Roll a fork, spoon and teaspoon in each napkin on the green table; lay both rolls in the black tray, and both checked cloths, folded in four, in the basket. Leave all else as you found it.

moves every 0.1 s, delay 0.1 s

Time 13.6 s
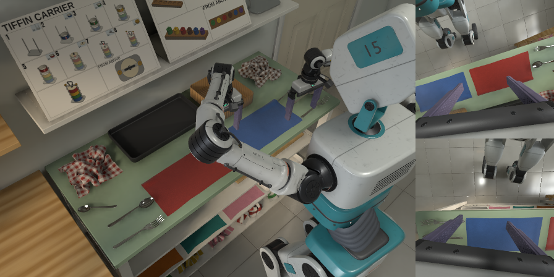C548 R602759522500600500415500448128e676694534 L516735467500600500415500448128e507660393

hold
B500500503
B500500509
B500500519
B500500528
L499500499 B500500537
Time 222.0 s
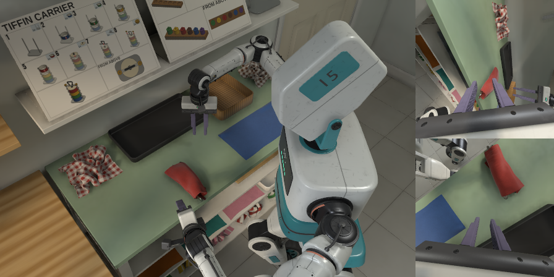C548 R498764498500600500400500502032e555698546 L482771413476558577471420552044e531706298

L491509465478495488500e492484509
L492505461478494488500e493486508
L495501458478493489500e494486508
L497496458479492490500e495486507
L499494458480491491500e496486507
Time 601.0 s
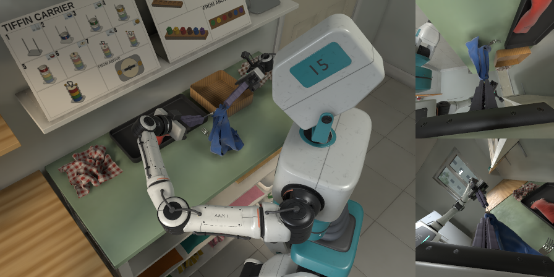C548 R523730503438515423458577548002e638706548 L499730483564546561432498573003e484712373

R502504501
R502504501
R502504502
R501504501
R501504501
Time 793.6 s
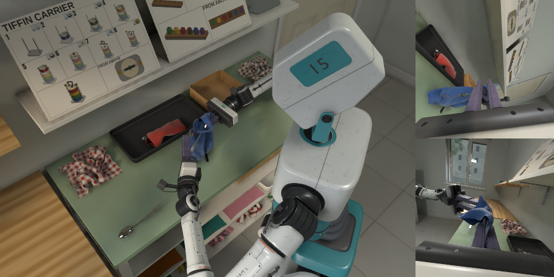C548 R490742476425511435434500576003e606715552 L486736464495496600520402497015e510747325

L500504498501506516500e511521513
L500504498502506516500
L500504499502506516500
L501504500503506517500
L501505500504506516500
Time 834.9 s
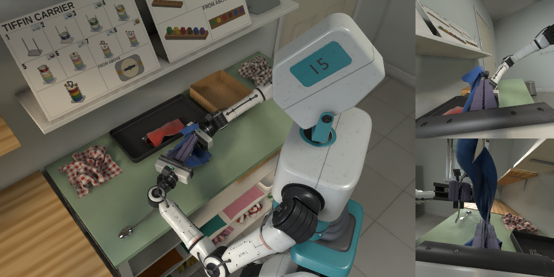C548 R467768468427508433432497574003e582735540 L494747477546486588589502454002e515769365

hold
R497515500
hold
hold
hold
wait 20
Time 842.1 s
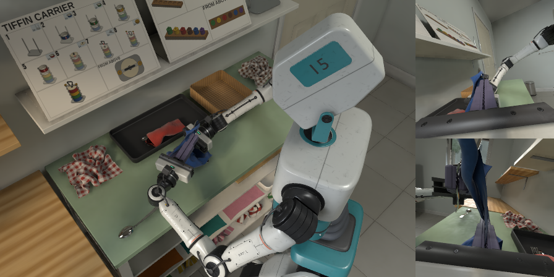C548 R467770467426508433432497574003e581736539 L494746477547485587588504453002e515769366

R493505503 L509489500
R493504504 L510490499
R493504504 L511490499
R493504505 L511490499
R492503505 L511490499
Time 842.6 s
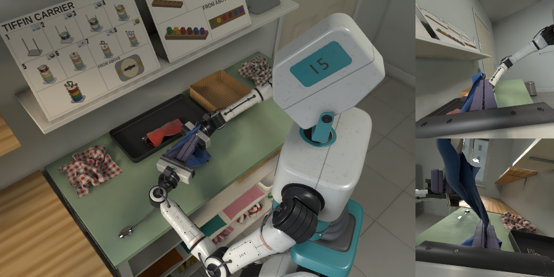C548 R465768469426508433432497574003e580735539 L495746476546484587589504454002e516770365

R492502506 L511491499
R493502506e491494498 L512491499
R493502506e493492499 L512491499
R492501506 L513492498
R493501506 L513492498
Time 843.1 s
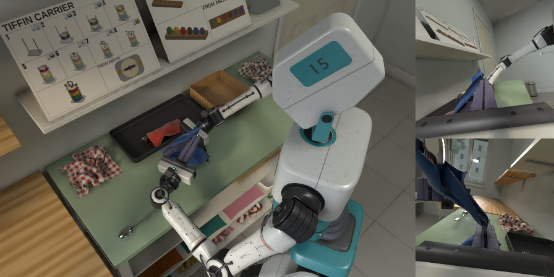C548 R463765471426508433432497574003e579731539 L496746475545484588589504455002e517770363

R493500507 L514492498
R493500507 L514492498
R492500507 L514493498
R492499508 L515493497
R493498508 L515493497
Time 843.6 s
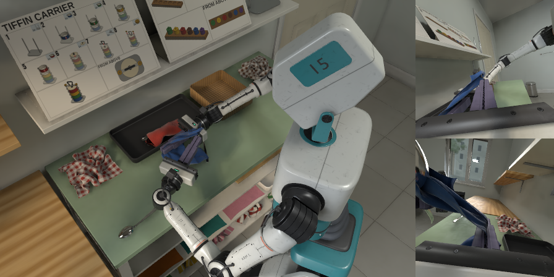C548 R462762473426508433433496574003e578729540 L497746474545484588589504455002e518771362

R493498508 L515493497
R493498509 L515494497
R493498509 L515494497
R493497509 L516494497
R493496510 L516494496
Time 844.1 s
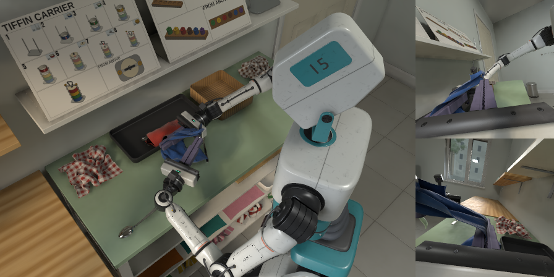C548 R461759474426508433433496574004e578727541 L499746473544483588590504456002e520772361

R493496510 L517495496
R493496510 L517496496
R493496511 L517496495
R494494509 L516497496
R494494509 L515497496
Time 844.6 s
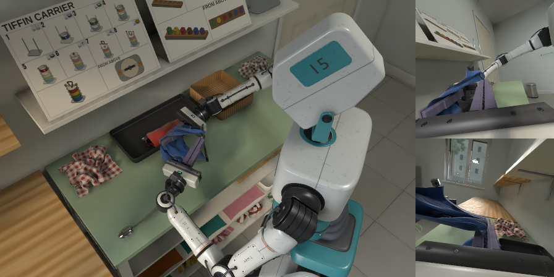C548 R461755476426508433432496574004e579724542 L500746472544482588590504456002e521772359

R494493510 L515498496
R495493510 L515498496
R495492510 L516498495
R495492510 L516499495
R495492510 L516500495
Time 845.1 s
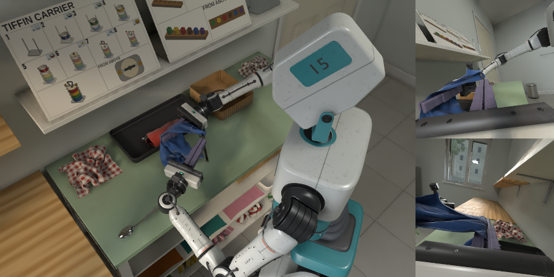C548 R462750478426508433432496574005e580721543 L502746471544482588590504456002e522773358

R495491510 L516500495
R496490511 L516500495
R496490511 L516501494
R496490511 L516501494
R496489511 L516502494
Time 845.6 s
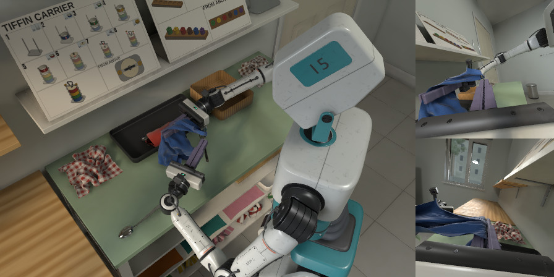C548 R464746478426508433432496574005e582718545 L503746470544481588590504456002e523773357

R496489511 L516502494
R497489511e497484501 L516503494
R497488511 L517503494
R497487512 L516503494
R498487512 L516504494
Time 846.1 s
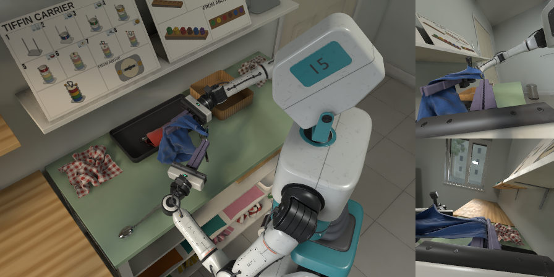C548 R466742479426508433433496574006e585715546 L505745469544480588590505456002e525774356

R498487512 L516505493
R498486511 L516506493
R498486511 L516507493
R496489511 L515507493
hold
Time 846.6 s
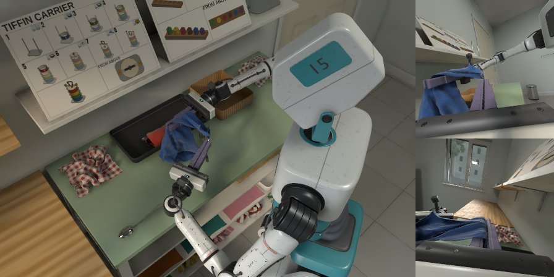C548 R469737479426508434433496574007e588712548 L506745469544480588590505456002e526775355

hold
hold
hold
hold
hold
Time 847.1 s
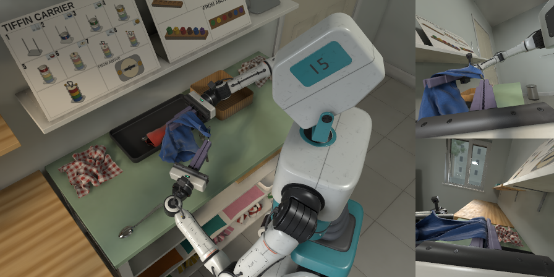C548 R470737479426508433433496574007e588712548 L506745469544480588590505456002e526775355

hold
hold
R493491512
R495487514
R495486515
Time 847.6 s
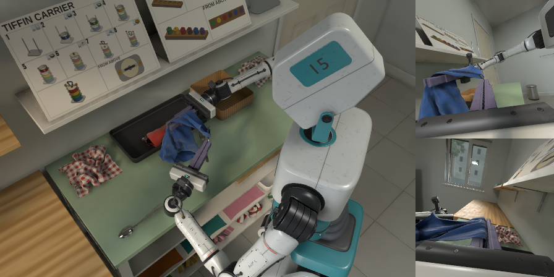C548 R470736480426508433433496574007e588712548 L506745469544480588590505456002e526775355

R495485514
R496485514
R496485514
R496484514
R497485513
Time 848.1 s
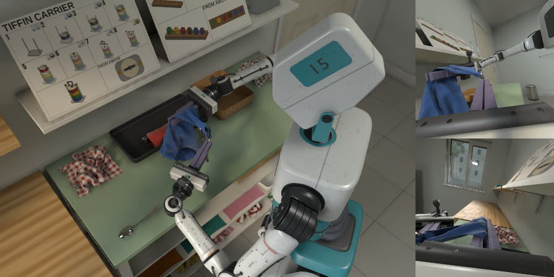C548 R471732481426508433433496574007e591709549 L507745469544479587590505456002e526775355

R497485514
R497485514
R497484514
R498483514
R498483514
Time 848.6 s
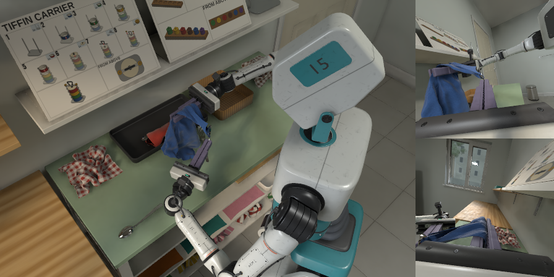C548 R474729482426508434433496574007e593707550 L507744469544479587589505456002e526775356

R498483514
R498483514
R499482514
R499481514
R499481514
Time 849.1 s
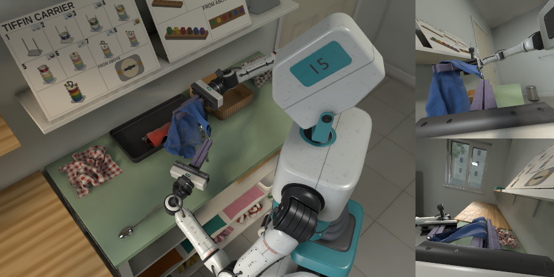C548 R477725483426508434433495574007e596705551 L507743469545478587589506455002e526775356

R500482514e502478499
R500481514
hold
R495485514
hold
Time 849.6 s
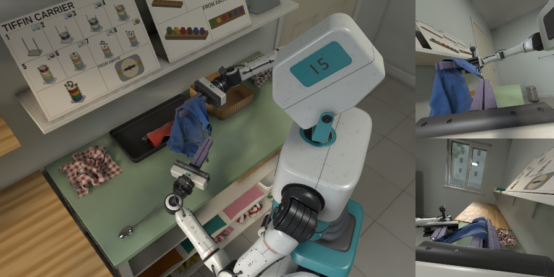C548 R479723483425508434434495575008e599702551 L508743469545477586589506455002e526775356

hold
hold
hold
hold
hold
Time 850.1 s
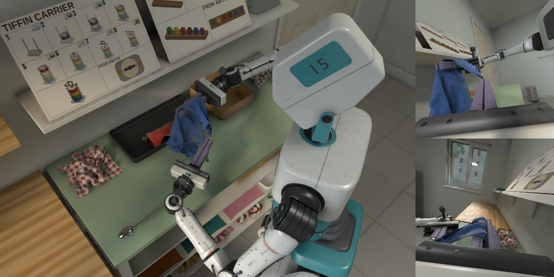C548 R479723483425508434434495575008e599702551 L508743469545477586589506455002e526775356

hold
R493487513
R490490514
R487493514
R486495514
R486496513
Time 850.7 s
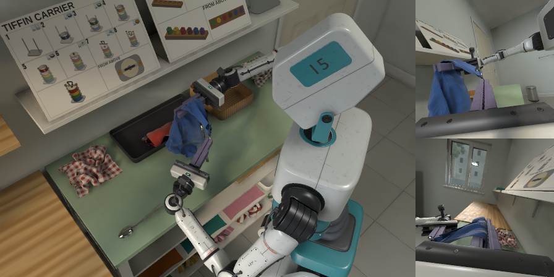C548 R477725483426508434433495574008e597703551 L507743469545478587589506455002e526775356

R485497513
R485497513
R485498513
R486499513
R486500513
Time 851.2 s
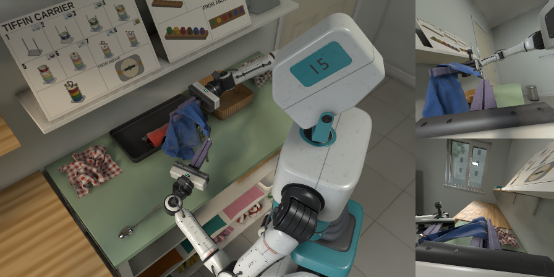C548 R473729483426508433433496574008e593705550 L507744469544479587590505456002e526775356

R485501512
R485502512
R486502512 L512509493
R486503511
R486504510
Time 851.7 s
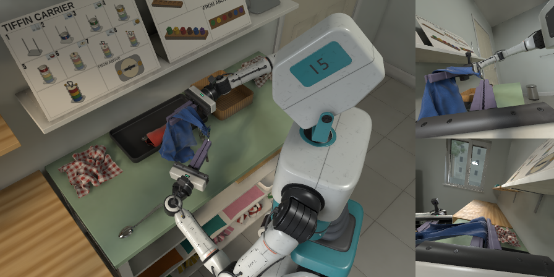C548 R470734483426508433433496574007e589709549 L506745469544480588590505456002e526775355

R487504510
R488505510
R488506509
R488507508
R488507508
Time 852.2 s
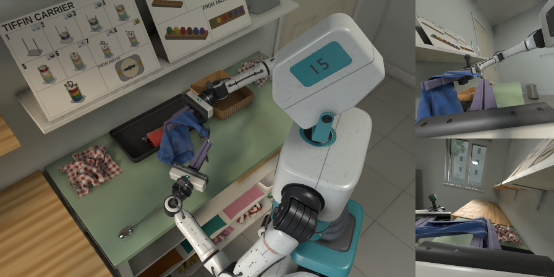C548 R467740482426508433433496574007e586713547 L506746469544481588590505456002e526775355

R489507508
R489509507
R489509507e490497496
R490509506
R491510505
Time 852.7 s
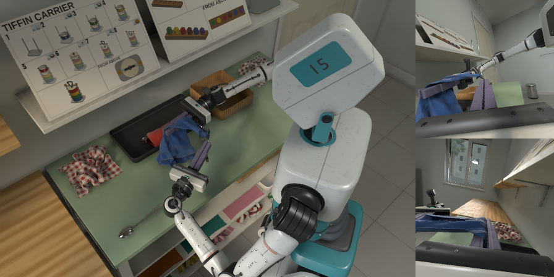C548 R465745480426508433433496574007e584716546 L506746468544481588590504456002e526775354

R491511505
R491511505
R492511504
R493511503
R493512503
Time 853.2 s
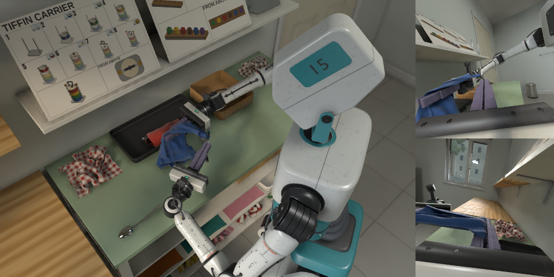C548 R465751478426508433432496574006e582720545 L506747468544482588590504456002e526775354

R493512502
R494513502
R494512502
R493509504
hold
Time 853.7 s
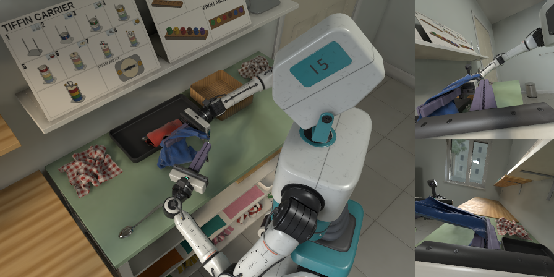C548 R465756475427508432432497573005e582724543 L506748468544483588590504456002e526775354

hold
hold
R493503507
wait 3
R492500509
R490496511
R490495512
R490495512
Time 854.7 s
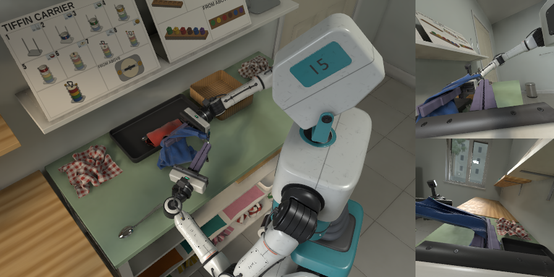C548 R465755475427508432432497573005e581724543 L506748468544483588590504456002e526775354

R490494513
R489493513
R489492513
R489492514
R490492514
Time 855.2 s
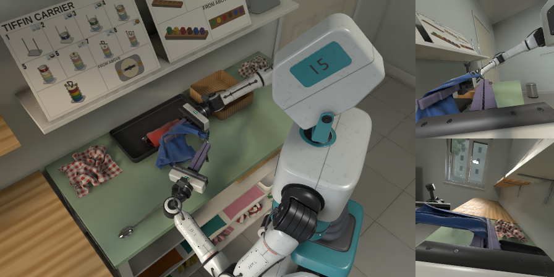C548 R464751477427508433432496573005e581721544 L506747468543482588590504457002e526775354

R490492514
R490491514e493484499
R489490515
R489489515
R490490515
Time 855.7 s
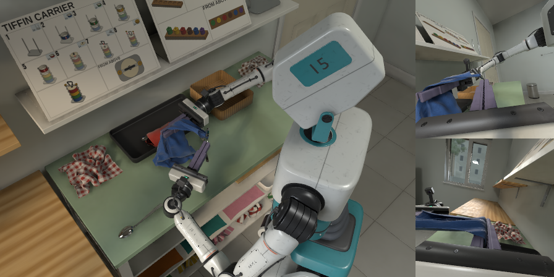C548 R463746479426508433432496574006e581717545 L505746468543482588590504457002e526774354

R490489516
R490488516
R490487516
R490487516
R491487516
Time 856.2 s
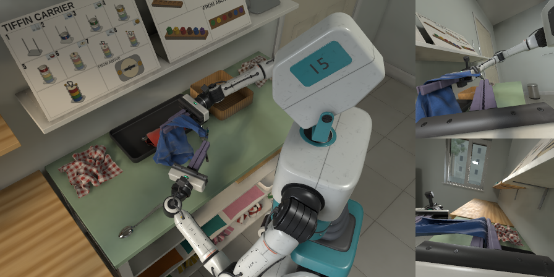C548 R464741480426508433433495574007e582714546 L505746469542481589590504458002e526774355

R491486516
R492485516
R492485516
R492485517
R492484517
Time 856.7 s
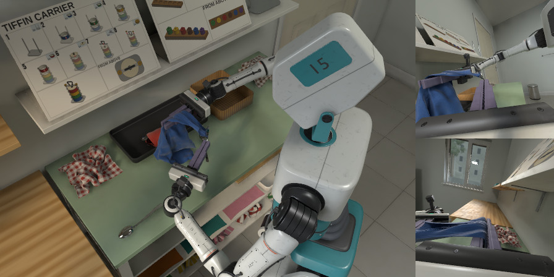C548 R465737481426508433433495574007e584711547 L505745469543480588590505457002e526774355

R493483516
R493483516
R493483517
R493483517
R492485516
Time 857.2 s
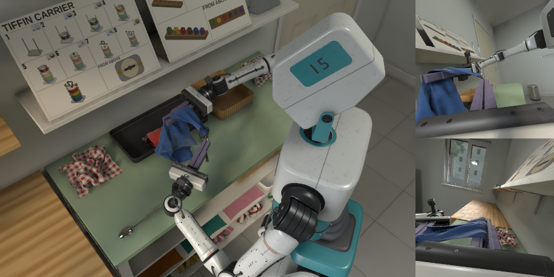C548 R467732482426508434433495574008e587709548 L505744469543479588590505457002e526774355

hold
hold
hold
hold
hold
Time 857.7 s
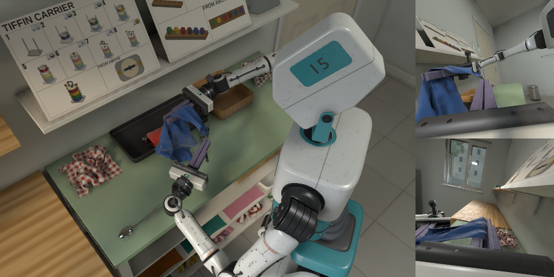C548 R467731482426508434433495574008e587708548 L506744469543479588590505457002e526774355

hold
hold
R491492519
R493493523
R494494525
R494494526e497484499 Le498499496
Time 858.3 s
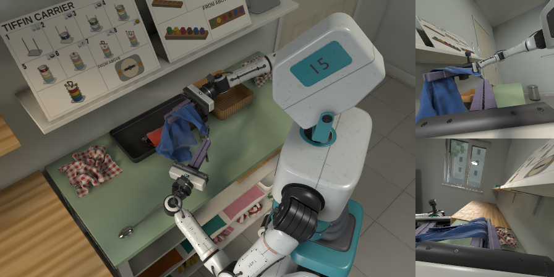C548 R468732484425508434433495574008e588708548 L506744469543479588590505457002e526774355

R494494527
R494493527
R498498519
R498497520
R499497521
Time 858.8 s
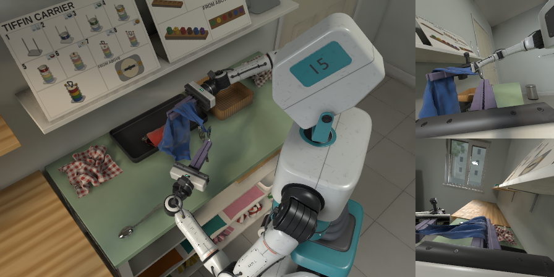C548 R470733489426509433432496574006e590706549 L507745469544480587589505456002e526774355

R500497521
R500498521
R500498522
R500498522
R501498522
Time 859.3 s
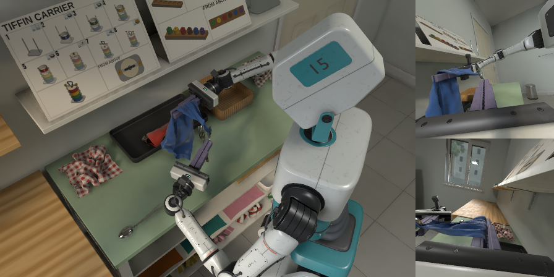C548 R473735494426509433433496574005e593707550 L508746469545481587589505455002e526774355

R502500519
R502501519
R502501519
R503501519
R504501518
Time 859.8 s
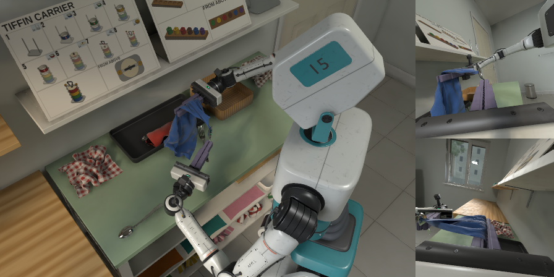C548 R476737497426509433433496574005e597708551 L508746469545482587589505455002e525774355

R504501518
R504501518
R505501518
R506502518
R506502517e504495501
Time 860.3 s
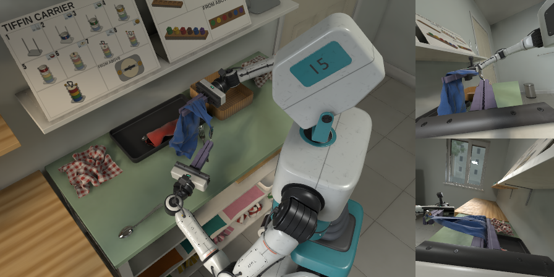C548 R480739500426509433433496574005e601708551 L508746469546482587589505454002e525774355

R506502516
R505501516
R503501515
R500499513
hold
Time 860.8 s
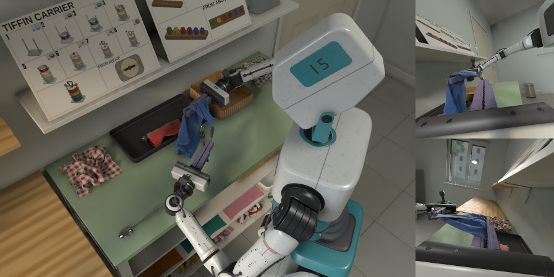C548 R484741502426509433433497574005e604708552 L509746469546482587589505454002e525774355

hold
hold
hold
hold
R494496511
R490496511
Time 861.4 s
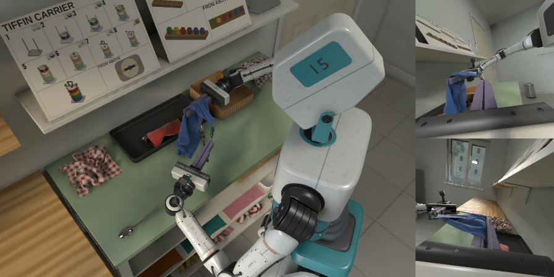C548 R484741502426509433433497574005e604708552 L509746469546482587589505454002e526774355

R488495511
R488495511
R488495511
R487495511
R487494511
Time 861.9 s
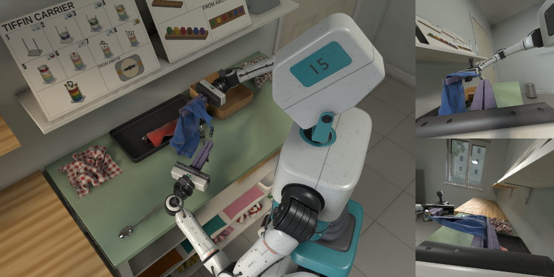C548 R480741501426509433433496574005e600708551 L508746469545482587589505455002e526774355

R486494511
R486494511
R486494511
R486494512
R485494512
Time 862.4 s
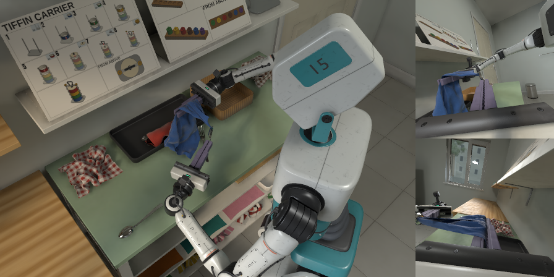C548 R475740499426509433432496574005e595709550 L507746469544481588590505456002e526774355

R485494512
R484493512
R484493512
R483493512
R483493512
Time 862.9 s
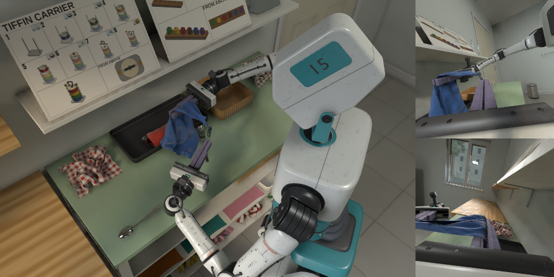C548 R470739497427509433432496573006e591709549 L506746469543481588590505457002e526774355

R483493511
R483493511
R483494511
R483494510
R483493510
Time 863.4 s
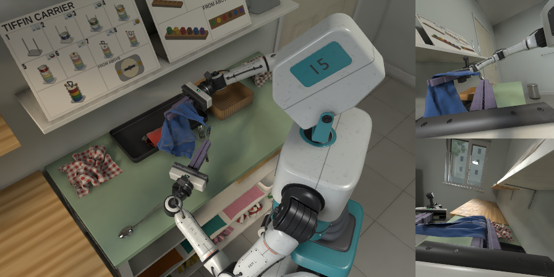C548 R466738493427509432432495573006e587709548 L506745469543481588590505457002e526774355

R483493509e485490495
R483493508
R482492508
R483492508
R485493510
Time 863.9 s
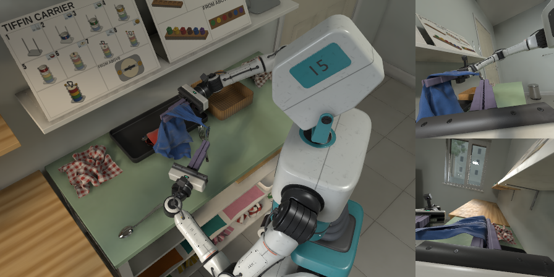C548 R463737490427508432432496573006e583709546 L505745469542480589591505458002e526775354

R487494513
hold
hold
hold
hold
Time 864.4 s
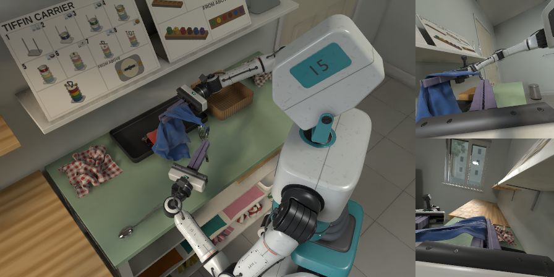C548 R462737489427508432432496573006e582709546 L505745469542480589591505458002e526775354

hold
hold
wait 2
R488493517498503497500 L518505493499508502500
R489492519498506497500 L517505491499507502500
R489492519499507498500 L516505490499506502500
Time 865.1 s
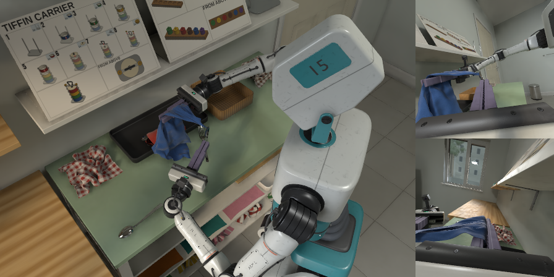C548 R462737489426508434433496574006e583709546 L504745468541480589591505459002e526775354

R489492519499506498500 L516505491499506502500
R490492520498506497500 L515506491499506502500
R491493520498507497500 L515505490499506502500
R491493520498507498500 L514505489499506502500
R491492519498506498500 L514506489499506502500
